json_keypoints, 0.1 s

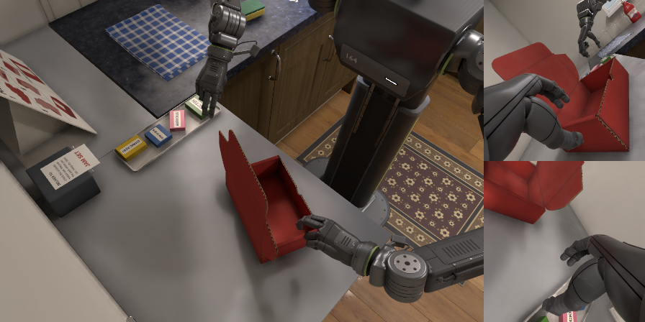R 431 -252 104, 12 -2 -99, 89 45 10, 60, tips 13 3 105, 20 76 106, 5 76 105, -8 34 56, -18 33 50. L 527 151 87, 8 -57 -82, -11 81 -57, 46, tips 12 -10 105, 20 -69 105, 5 -68 105, -9 -34 55, -18 -33 50. Base. Camera 886 275 841, -42 -39 -82, -70 71 2
{"right": {"points": [415.9, -248.8, 223.1, 395.1, -269.7, 100.0, 466.4, -233.6, 108.0], "thumb": [12.7, 2.9, 104.7], "index": [20.2, 76.0, 105.5], "middle": [5.0, 75.8, 105.4], "ring": [-8.0, 34.0, 55.6], "little": [-17.8, 32.9, 49.7]}, "left": {"points": [517.7, 219.1, 185.1, 523.5, 177.8, 67.9, 530.9, 124.5, 105.5], "thumb": [12.1, -10.2, 104.7], "index": [19.9, -68.6, 105.3], "middle": [5.5, -68.3, 104.8], "ring": [-8.6, -33.8, 55.3], "little": [-17.6, -32.8, 49.7]}, "base": [0.0, 0.0, 0.000]}

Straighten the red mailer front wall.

{"right": {"points": [406.4, -273.8, 222.1, 375.4, -287.9, 100.2, 452.9, -266.8, 104.6], "thumb": [12.7, 3.3, 104.6], "index": [19.8, 76.1, 105.6], "middle": [5.0, 76.1, 105.4], "ring": [-8.1, 34.1, 55.0], "little": [-17.8, 32.7, 49.3]}, "left": {"points": [517.5, 218.7, 185.1, 523.4, 177.5, 67.9, 530.8, 124.1, 105.5], "thumb": [12.1, -10.1, 104.6], "index": [19.9, -68.4, 105.3], "ring": [-8.7, -33.7, 55.2], "little": [-18.0, -32.9, 49.0]}}
